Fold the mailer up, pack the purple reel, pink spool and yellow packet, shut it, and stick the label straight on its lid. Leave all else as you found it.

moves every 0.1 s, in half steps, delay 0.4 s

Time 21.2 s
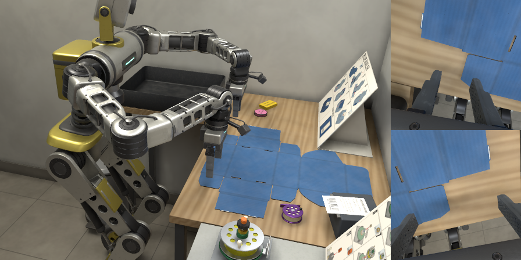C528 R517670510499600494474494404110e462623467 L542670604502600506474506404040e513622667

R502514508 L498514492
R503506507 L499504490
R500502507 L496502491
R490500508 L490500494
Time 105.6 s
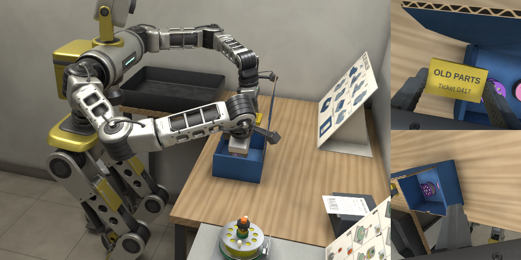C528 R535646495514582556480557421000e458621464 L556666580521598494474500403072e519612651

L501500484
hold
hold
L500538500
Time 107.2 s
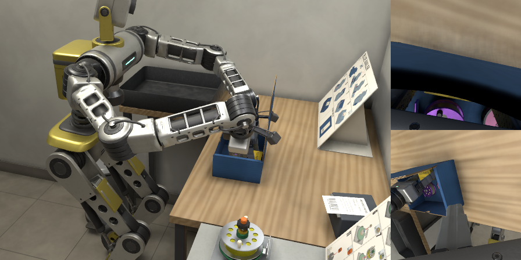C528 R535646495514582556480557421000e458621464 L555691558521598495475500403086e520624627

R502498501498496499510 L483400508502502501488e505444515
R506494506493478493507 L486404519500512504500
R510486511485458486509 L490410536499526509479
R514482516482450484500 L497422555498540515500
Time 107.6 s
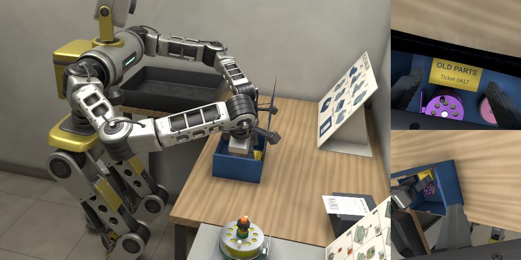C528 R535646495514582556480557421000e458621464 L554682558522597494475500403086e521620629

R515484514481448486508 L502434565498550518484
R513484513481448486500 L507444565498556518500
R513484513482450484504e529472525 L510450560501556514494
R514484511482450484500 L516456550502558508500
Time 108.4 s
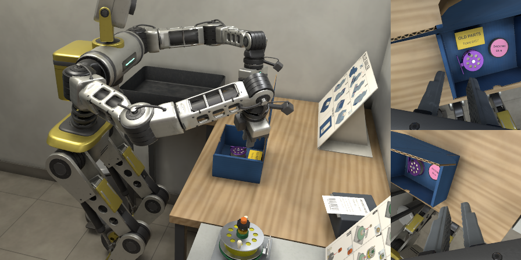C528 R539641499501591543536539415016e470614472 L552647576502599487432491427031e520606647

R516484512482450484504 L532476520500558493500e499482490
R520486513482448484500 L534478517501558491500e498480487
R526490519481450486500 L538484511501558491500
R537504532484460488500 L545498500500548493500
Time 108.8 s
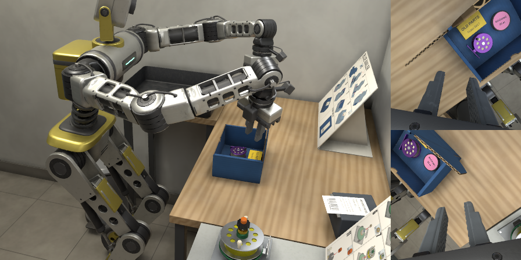C528 R542638501498595531567524429024e476609479 L556640583496599488409492458031e520604648

R540516541489472491500 L548514490500536496500
R527514528494484494500 L532514489500520496500
R511506509499494497503
R500500500
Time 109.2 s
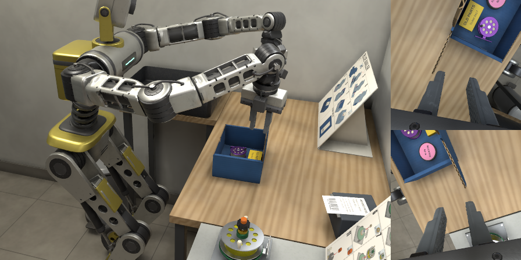C528 R547634505501599515593505463028e480605484 L565635587497599489400498507031e520600644

R500500500500502500500 L500500500500500500500
R500500500
hold
hold
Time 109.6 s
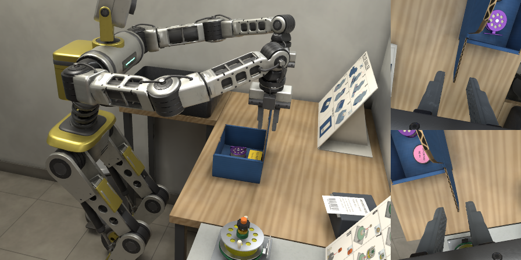C528 R553637510503599510597499476031e484605491 L572637586498599490403500524031e520600637

hold
R502522501501498503500 L499522497501498503500
R502544504 L498544496
R502548504e500516493 L500548496
R501536503500500500469e498510492 L499536497502500501469
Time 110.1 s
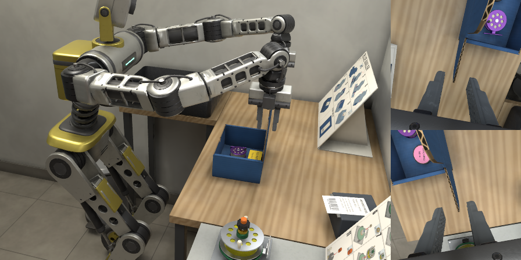C528 R553636510503599510597499475031e484605491 L572637586498599490403500524031e520600637

R498520503e500508496 L499518497
Re501504498 L499508497500500500500
L500502500
R500502500500504500500 L498502499500496500500
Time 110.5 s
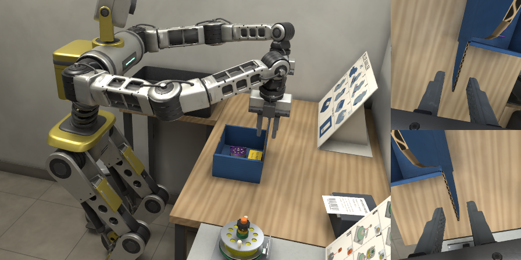C528 R554644511502599510597501476031e484608490 L572644585497599490403499523031e521604638

R492504505500524500500 L490502501500476500500
R483504508500544500500 L480504502500458500500
R479506511500552500500 L477504500500448500500
R480506513500554500500 L476504497500446500500
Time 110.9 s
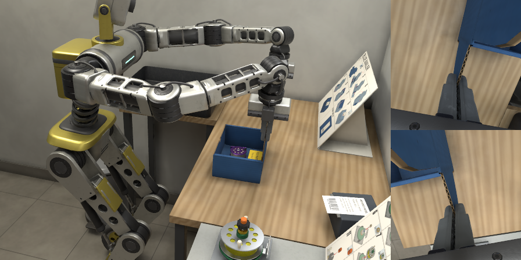C528 R553646511502599510597501476002e484608490 L571646585497600491403499523002e521605638

R481506516502556501500 L475504494500446500500
R484506518502556501500 L476504492499446502500e497498517
R486506519501556503500e495504492 L479504489499446502500
R486506522501556503500 L478504486501446503500
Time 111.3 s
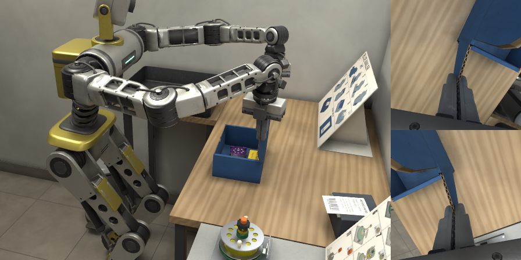C528 R550646513505599509587500452002e481610485 L568646585500600490400499497002e521606643

R488506523501556503500 L479504485500446500500
R491506525500554500500 L480506483500446500500
R494506525499554502500 L483506482500448500500
R496508526502556501500 L482506480500448500500
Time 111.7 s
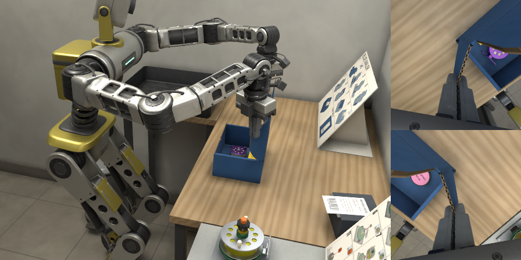C528 R546646516508599507561500421002e479612482 L563646584504600491410500457002e520605647

R490510527501556494500 L479510480497446493500
R487514529498554487500 L475514480494446487500e500498504
R487516529501554484500 L475516480492448486500e499496506
R490518527502550482500 L478518482492452483500
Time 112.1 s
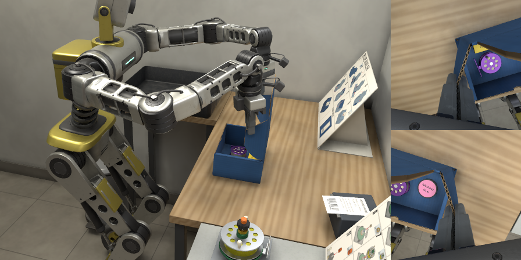C528 R544646521511599502524500403002e480613483 L558646581508599493434500425002e520605646

R484526518498532473500e488512485 L477524491490470475500
R477532511493512465500 L476532501489490465500
R470538507491500461500 L471538508489500460500
R471544505487496459500 L473542509491502457500
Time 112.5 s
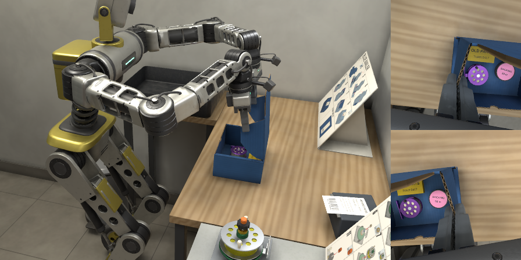C528 R541647527520598496482499402002e479615483 L553648576519598494469501405002e520604647

R471548501484494457500 L474548512493506454500
R474552500481492455500 L475550513494510452500
R478554501482494453500 L480554509494508449500
R483550501485496456514 L484550507492504453514
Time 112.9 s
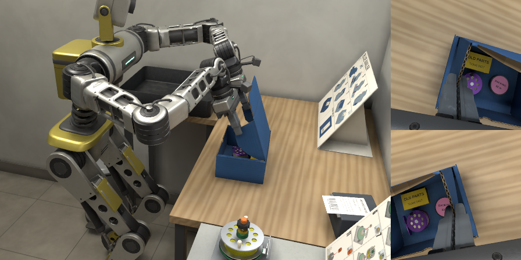C528 R536653530546588488470503405002e474619477 L547653576545589489481498402002e519607654

R490530501491498473500 L489530503493502472500
hold
L500502500
R497498501e504492500 L497498501
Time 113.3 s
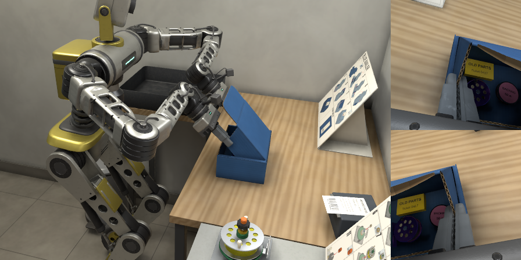C528 R531662531572567482475500403002e468629473 L543662578572568483476501403002e517616657

R481488505e506490499 L481488505e501488498
R462472512499500502540 L469476516500500500484
R461450525503500507540 L493474542
R466432540505500515540 L529478567501500503500
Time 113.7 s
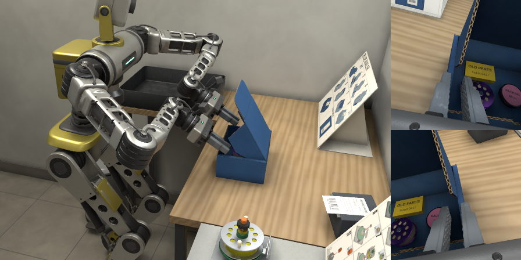C528 R530667531583553479476499403016e466633473 L541668579582553479475501403016e517621657

R469424547506502518514 L553484566495502516500
R469424547506502518500e554446545 L560490547487504532500e451460587
R474424545506500518500e550412545 L557496521484504544500
R485422543503500518500 L552498499481504549500
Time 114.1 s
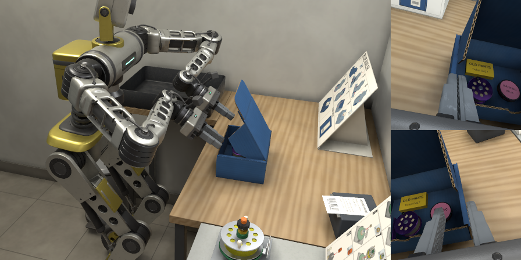C528 R523661534581555480477500403046e468631474 L538663583582553479475501403000e516619661

R511422540504502517500e525388536 L550500488480506551500e496486507
R533426537504502517500e508370526 L548500487479506553500e507490493
R544426535505500515500e495384527 L546496486479506553500
R550432533505500515500e495416530 L545496483480506551500
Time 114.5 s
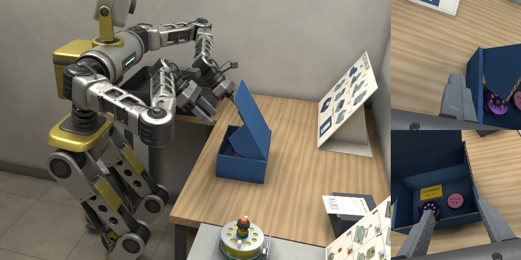C528 R517644544573566482476500403060e479619483 L550661593568568473474489404000e507611679

R557448530504500509500e504452535 L545500473482514548500
R556466527503500507500 L543500461483524543500
R537484516 L537504440488536530500
L529510426492546514500
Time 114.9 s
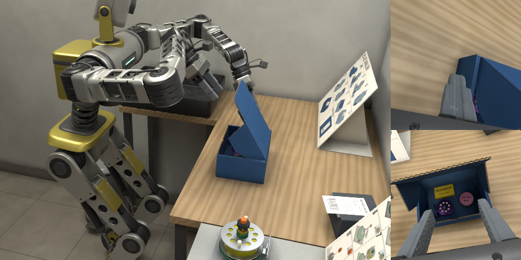C528 R522628553564575484475500403060e482595490 L561660591537584459479465409000e508608677

R501500498 L520512430493542503500
L514514443496534500500
L513514452498530499500
L506522452498526499500
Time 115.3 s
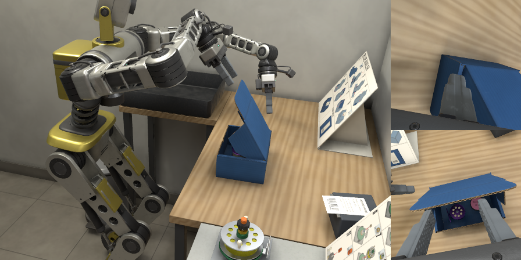C528 R532619558559579485475500403060e484588497 L570660584505585447481449416000e517613660

L493540451498518499500
L489544460498510499500
L494526480
hold
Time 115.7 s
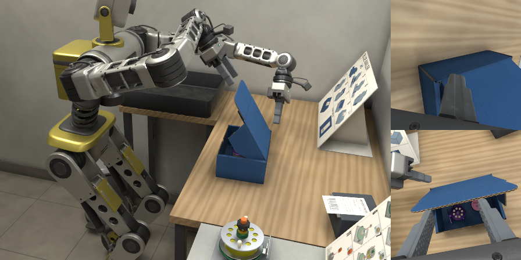C528 R533619558560579485475500403060e484588497 L574663568484582445457444429000e521616635

hold
hold
hold
R508506498500498500500 L498516492500498496500
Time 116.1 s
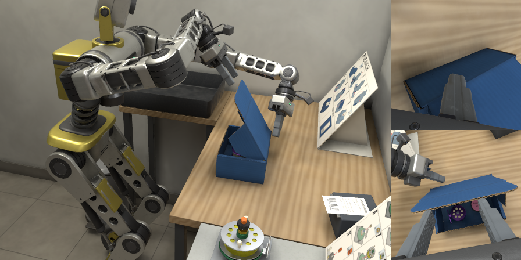C528 R533619558560579485475501403060e484588497 L572671560478581446450443435000e520620622

R517514496 L496530483500498493500
R517516496 L491526488
R514514497 L488512493
R511512497 L489504498
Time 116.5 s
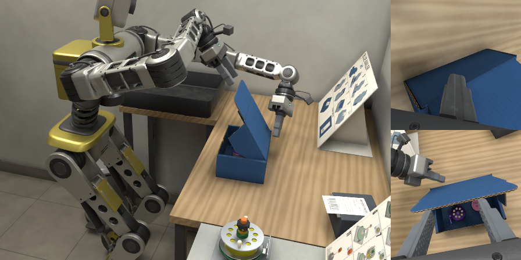C528 R533619558560579485475501403060e484588497 L572671560479581446450443434000e520620623

R506516499 L493502500
R481528505
R456544510
R448560512
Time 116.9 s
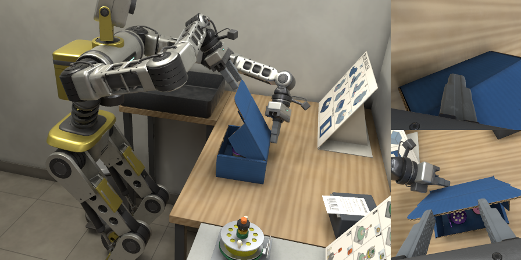C528 R536623557560579486476501403060e484590496 L570675557482582446449445434000e520623626

R448574512
R453588511e510534504
R460598511e512540507
R474602508500498504500e511548505
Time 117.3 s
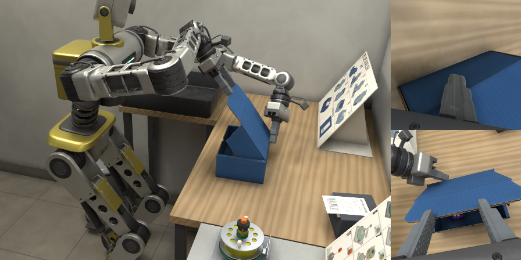C528 R530629559561578486476501403060e485593496 L569675557482582446449445434000e520623628

R486598503501498510500e508550503
R503580499503500514500
R515554495505500515500
R503504499502500508500
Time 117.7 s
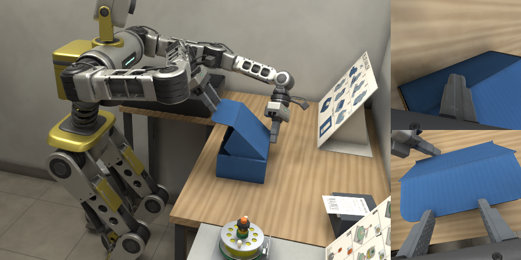C528 R520647561560579486476501403060e487600497 L570675557483582445449445434000e520623628

R483460504 L497496501500500500500
R482462506 L497474501503492502500
L494448501509484505500e505464522
L478438510512480507500e505454545
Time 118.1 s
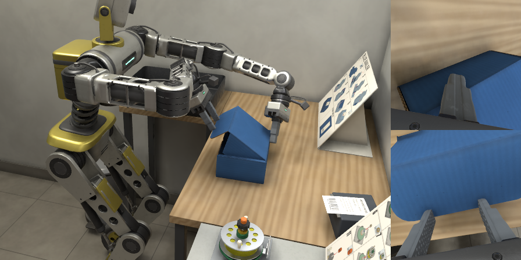C528 R520661561552584488476501403060e487609496 L570675558482582445449445434000e520623628

R500500500498500499500 L459442521512478507500e505452569
Re500498500 L445454532512478507500
R503502499500500500500 L438470535513478510500
R511518497501500506500 L452490524511478509500
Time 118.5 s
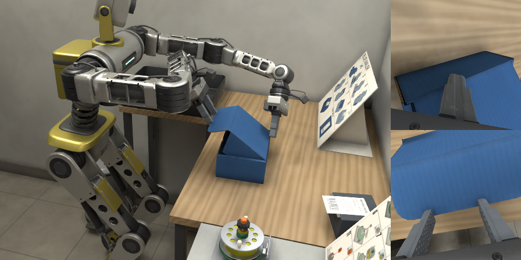C528 R518655562553584488476501403060e487606497 L568668558485584448456447428000e521619631

R520540494503500514500 L473512514510482506500
R526542492504500517500 L491512504507490504500
R529536492505500515500 L496508502
R533528492503500514500
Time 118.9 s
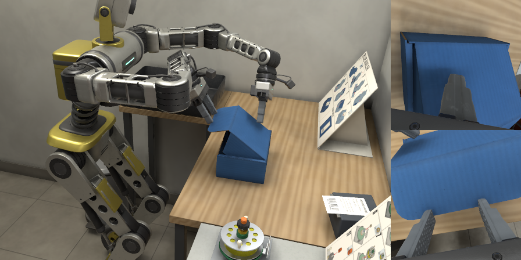C528 R518655562553584487476500403060e487606497 L558659564488587453470451418000e520610647

R537522490503502514500
R540514492503502514500
R540510489503502511500
R526504492
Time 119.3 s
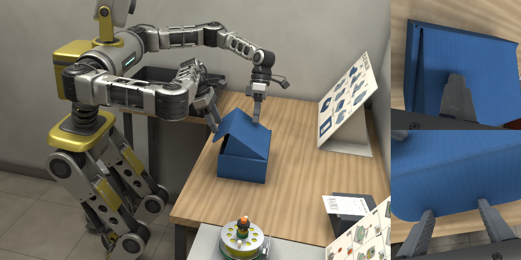C528 R523664560542590491477501403060e487611495 L554661565490589456479455413000e520608649

hold
hold
hold
R503502502500498500500 L498506503500498500500
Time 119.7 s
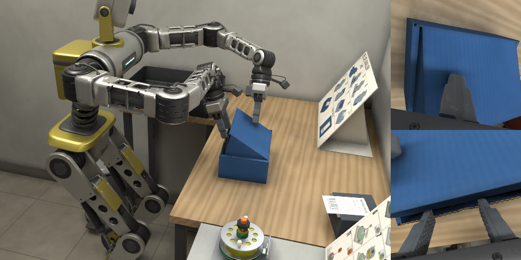C528 R531667558533594492476500403060e487613495 L554661565489589456479455413000e520608649

R503504502500494500500 L497510505500494500500
R502502501 L494516506
R494500501 L492522505
R483498504e500492500 L492524505
R472496507 L495526504
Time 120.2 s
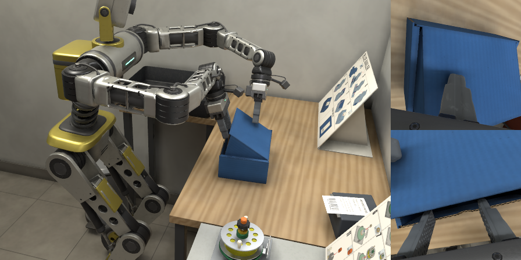C528 R531667559533594493477500403060e487614495 L554661566490589456480455413000e520609650

R454488509 L493526503
R445484506498500499500 L496526502
R472480466494490499500 L499526502
R509478421487482499497 L499526502
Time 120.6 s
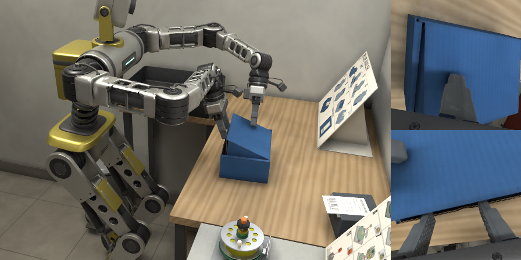C528 R530668559533594493479500402060e487613495 L553664566491589455481454413000e519610651

R526478401484478499500 L502524501
R527478399483478501500e455474439 L502520501
R527480399483478501500e453478443 L502516501
R529480400484478499500e451486446 L502512501
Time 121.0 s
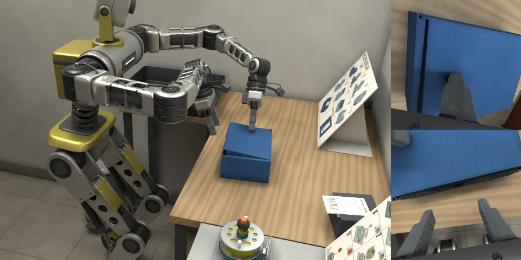C528 R521665560534594493480499402060e485611491 L552668567491589455481454413000e519612652

R531480400482476498500e453486454 L502502501502500501500
R535480402480474497496e454486460 L504488505502500501510
R543482404478472498500 L518464520502500497508
R553486410475466499497 L535442538505498491516
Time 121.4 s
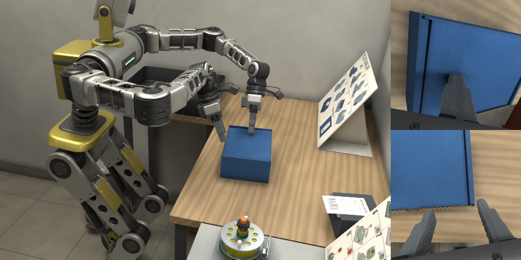C528 R526659535536592487499486401057e475607478 L552672567491589455481454413000e519614652

R565494418471458498500 L553444551507498488500
R574500426466454498500 L562454555508498486510
R579504433463452499500 L567464555509496485500
R582504440464452497495e514500511 L560468551509496485500
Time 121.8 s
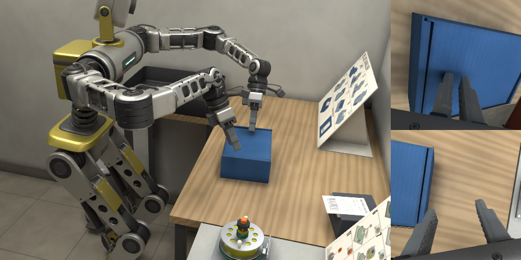C528 R534655514541589481518472406053e465604469 L553668569491589456481455413007e519612653

R582506443464452497500e516502512 L536480529
R582506443464450497497e519508514 L511494509502500497500
R582510443465450495500e521512515
R580512446464454490500e521518515
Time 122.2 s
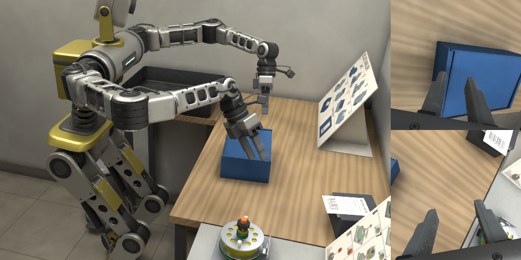C528 R548655498547585476543454422050e465605468 L564659579500592461479462410026e518606656

R573518454465462476500e512526507
R560526464470470465500
R536532480479482459500
R518532494488492455500
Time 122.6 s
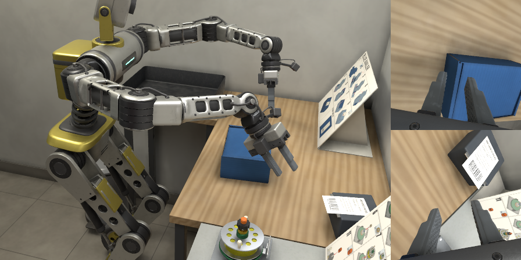C528 R568656483560576474566435463042e469606471 L571655584505593464478466409026e518605656

R507526504495496462500
R502514504498498480500
R501504503500498493500
R501500503
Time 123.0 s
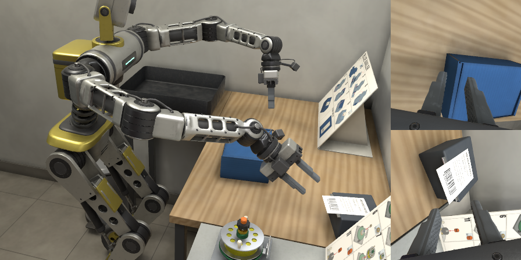C528 R581661474580554474554416493042e469614471 L571655584505593464478466409026e518605656

hold
R509508501
R532526498503496499500
R549538497504492498500
